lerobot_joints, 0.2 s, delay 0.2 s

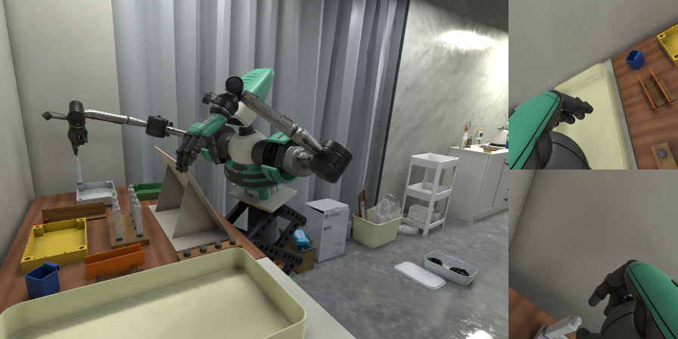R joints 126 49 -101 42 -123 101 -96, 597 -608 209, 0 -2 -100, -18 -98 2, 17, tips 15 25 124, 15 70 125, 6 44 74, -9 40 66, -21 39 60. L joints 123 64 -67 113 84 -98 47, 503 239 304, 0 0 -100, -100 0 0, 96, tips 15 12 123, 21 -106 124, 4 -106 125, -13 -107 122, -28 -104 102. Torso joints 137. Base. Camera 917 845 479, -70 -67 -25, -70 71 4
{"right_j1.pos": 125.8, "right_j2.pos": 49.3, "right_j3.pos": -101.3, "right_j4.pos": 41.8, "right_j5.pos": -123.5, "right_j6.pos": 100.9, "right_j7.pos": -95.7, "right_grip.pos": 18, "right_thumb_x.pos": 15.1, "right_thumb_y.pos": 24.7, "right_thumb_z.pos": 123.9, "right_index_x.pos": 15.3, "right_index_y.pos": 69.6, "right_index_z.pos": 125.3, "right_middle_x.pos": 5.9, "right_middle_y.pos": 43.6, "right_middle_z.pos": 73.6, "right_ring_x.pos": -9.5, "right_ring_y.pos": 40.0, "right_ring_z.pos": 65.9, "right_little_x.pos": -20.9, "right_little_y.pos": 38.9, "right_little_z.pos": 59.5, "left_j1.pos": 123.4, "left_j2.pos": 64.0, "left_j3.pos": -67.2, "left_j4.pos": 112.9, "left_j5.pos": 84.3, "left_j6.pos": -98.1, "left_j7.pos": 46.8, "left_grip.pos": 100, "left_thumb_x.pos": 15.1, "left_thumb_y.pos": 12.0, "left_thumb_z.pos": 123.1, "left_index_x.pos": 21.1, "left_index_y.pos": -105.7, "left_index_z.pos": 124.2, "left_middle_x.pos": 4.0, "left_middle_y.pos": -106.2, "left_middle_z.pos": 125.3, "left_ring_x.pos": -12.5, "left_ring_y.pos": -106.9, "left_ring_z.pos": 121.5, "left_little_x.pos": -28.1, "left_little_y.pos": -104.4, "left_little_z.pos": 102.2, "t1.pos": 136.9, "forward.pos": 0.0, "left.pos": 0.0, "turn_left.pos": 0.0}

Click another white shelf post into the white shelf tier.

{"right_j1.pos": 129.6, "right_j2.pos": 53.2, "right_j3.pos": -99.8, "right_j4.pos": 56.5, "right_j5.pos": -122.7, "right_j6.pos": 102.7, "right_j7.pos": -98.6, "right_grip.pos": 17, "right_thumb_x.pos": 15.3, "right_thumb_y.pos": 24.7, "right_thumb_z.pos": 123.9, "right_index_x.pos": 14.8, "right_index_y.pos": 69.9, "right_index_z.pos": 125.2, "right_middle_x.pos": 5.7, "right_middle_y.pos": 43.8, "right_middle_z.pos": 74.0, "right_ring_x.pos": -9.5, "right_ring_y.pos": 40.3, "right_ring_z.pos": 65.2, "right_little_x.pos": -20.7, "right_little_y.pos": 38.8, "right_little_z.pos": 59.6, "left_j1.pos": 123.4, "left_j2.pos": 64.0, "left_j3.pos": -67.1, "left_j4.pos": 112.9, "left_j5.pos": 84.3, "left_j6.pos": -98.1, "left_j7.pos": 46.9, "left_grip.pos": 100, "left_thumb_x.pos": 15.1, "left_thumb_y.pos": 12.0, "left_thumb_z.pos": 123.1, "left_index_x.pos": 21.1, "left_index_y.pos": -105.7, "left_index_z.pos": 124.2, "left_middle_x.pos": 4.0, "left_middle_y.pos": -106.2, "left_middle_z.pos": 125.3, "left_ring_x.pos": -12.5, "left_ring_y.pos": -106.9, "left_ring_z.pos": 121.5, "left_little_x.pos": -28.1, "left_little_y.pos": -104.4, "left_little_z.pos": 102.2, "t1.pos": 136.9, "forward.pos": -0.2, "left.pos": 0.0, "turn_left.pos": 0.0}
